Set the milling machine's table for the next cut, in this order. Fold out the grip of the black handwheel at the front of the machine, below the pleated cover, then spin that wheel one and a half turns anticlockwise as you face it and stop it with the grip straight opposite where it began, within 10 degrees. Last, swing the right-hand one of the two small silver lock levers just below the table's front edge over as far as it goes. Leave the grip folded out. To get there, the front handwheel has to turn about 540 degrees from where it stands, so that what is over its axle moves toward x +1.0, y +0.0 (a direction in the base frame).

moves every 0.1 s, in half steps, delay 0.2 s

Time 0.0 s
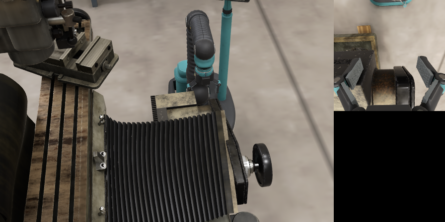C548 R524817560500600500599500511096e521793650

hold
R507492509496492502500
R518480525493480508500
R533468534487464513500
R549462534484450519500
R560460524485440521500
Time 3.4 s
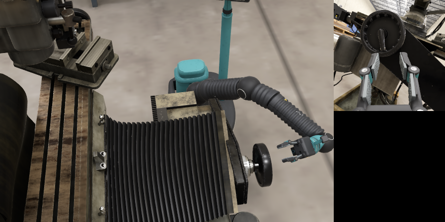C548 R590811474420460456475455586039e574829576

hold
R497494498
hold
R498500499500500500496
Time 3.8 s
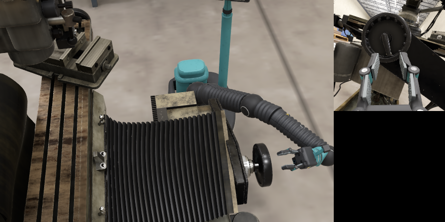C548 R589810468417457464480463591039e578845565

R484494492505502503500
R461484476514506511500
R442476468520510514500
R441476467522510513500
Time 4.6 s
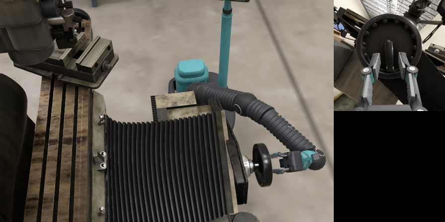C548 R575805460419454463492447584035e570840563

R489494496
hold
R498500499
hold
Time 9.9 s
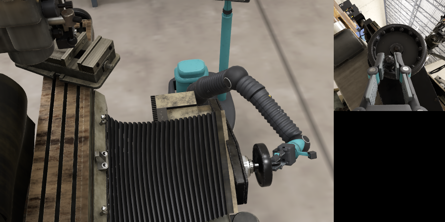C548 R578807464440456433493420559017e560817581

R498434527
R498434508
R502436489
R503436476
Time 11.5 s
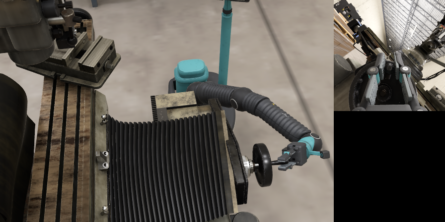C548 R580785448439455435494421561017e566834565

R500502496500498500529
R500500496
R502500497
R507498497
R521498501
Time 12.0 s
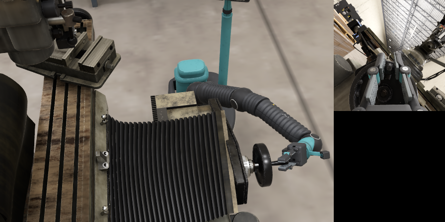C548 R580785448439454435494421561016e566835565

R538502511
R558490535
R564474560499500497500
R533458581499500490500
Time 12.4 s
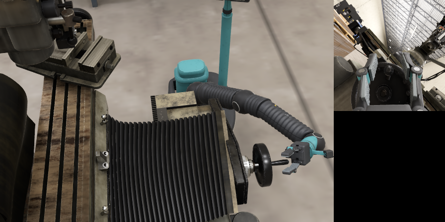C548 R584785448439455435493421561046e569838564

R496448588498500485500
R463438592496502476500
R452446583496502472500
R439446578495502466500
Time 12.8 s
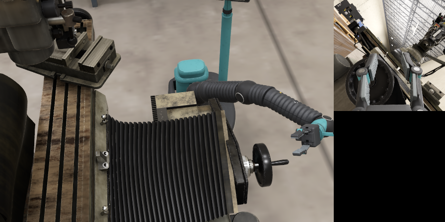C548 R592777464437457435488422562046e571828574

R432448571494502464500
R424452561495502462500
R417458553493502461500
R410466544493502461500
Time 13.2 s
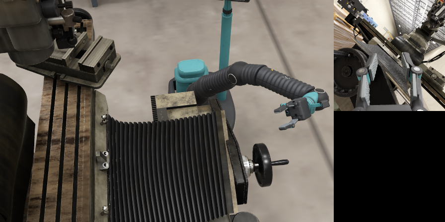C548 R580766481428471437472430565046e563814587

R408472536493502461500
R400476531493502461500
R396480529495502462500
R391484526496502465500
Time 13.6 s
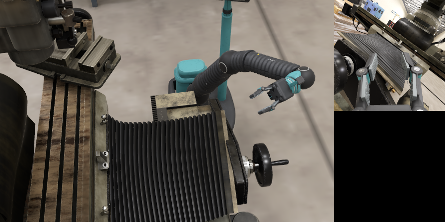C548 R561758491421489439454444569046e554806595

R391488523493502468500
R388490519496502472500
R389490517497502477500
R389490515498500485500
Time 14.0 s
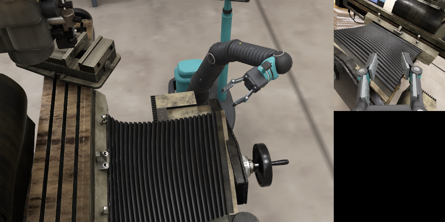C548 R539755496420507440443461572046e542800602

R387492514498500492500
R386494511
R389496506501500498500
R389496503
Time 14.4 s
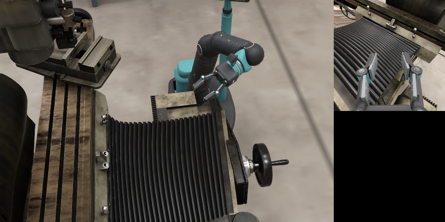C548 R514753500421515441439470573046e532796611

R387498498
R386500495
R386504488
R389504480
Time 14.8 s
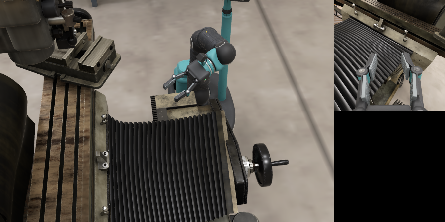C548 R490752501421516441439470573046e525794616

R393506473
R403508467
R414508465
R433510464
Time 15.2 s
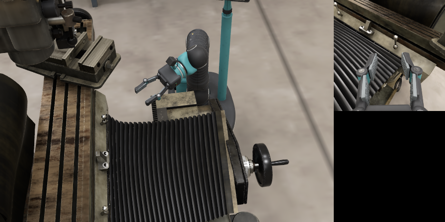C548 R467753497421516441439470573046e520794613

R452508471
R474504485
hold
hold
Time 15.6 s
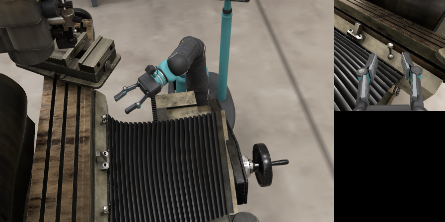C548 R452755491421516441439470573046e515797605

R501500498
R498500496500500500489
R483504485
R464508474
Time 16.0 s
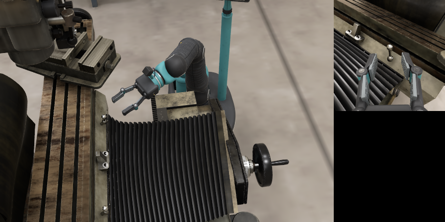C548 R451755490421516441439470573046e514797604

R455510466
R456508469
R463506473
R471504478
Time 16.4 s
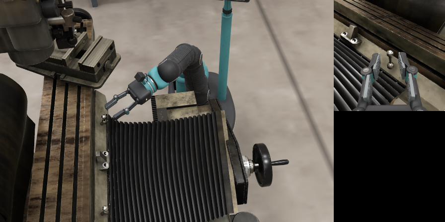C548 R443756484421516441439470573035e511800597

R480504483
R486504489499500502465
R493500496
R497500498
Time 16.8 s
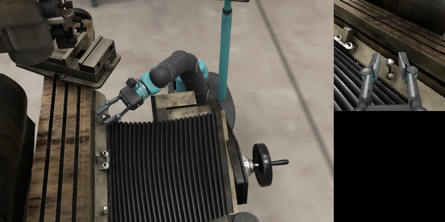C548 R437757480421516441439470573035e507804590

hold
hold
hold
hold
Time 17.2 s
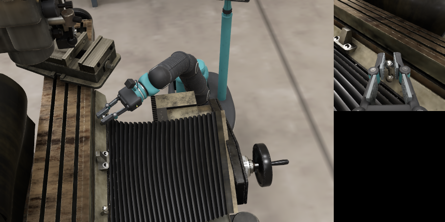C548 R436758480421515441439470573016e507804589

hold
R498498508498500499500
R495496516496500495500
R495496527487502490500
R496496535480506483500
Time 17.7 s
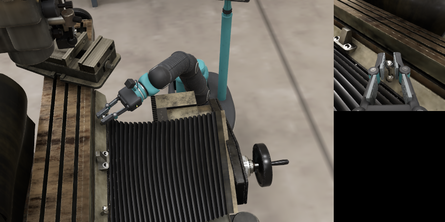C548 R436758480421515441439470573015e507804590

R498498543476508478500
R502504548476508478500
R504510547477508479500
R508514542479506480500
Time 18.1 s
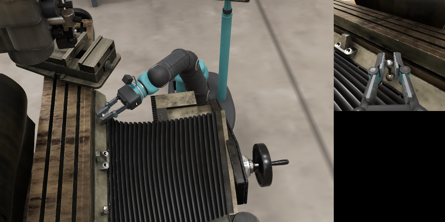C548 R436757482422515440438487577016e507802594

R509516536483504483500
R512518531486506485500
R511518525493504489500
R509518524
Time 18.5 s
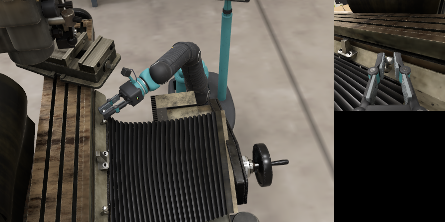C548 R437759487422514439440508580016e510798602

R507514520505504496500
R503512518
hold
hold
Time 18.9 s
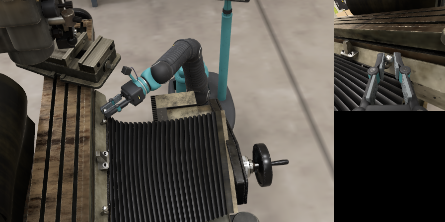C548 R438760489422513439441515579016e511797605

R503508514505504496540
R503506511
R502504508
R503502507
R512496514503504499500
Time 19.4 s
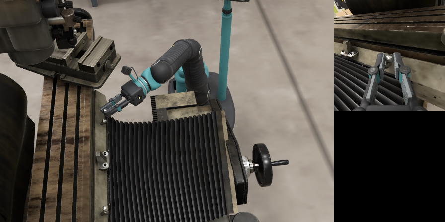C548 R438760489422514439441515579016e511797605

R525490520
R545482534
R563478547
R569474553
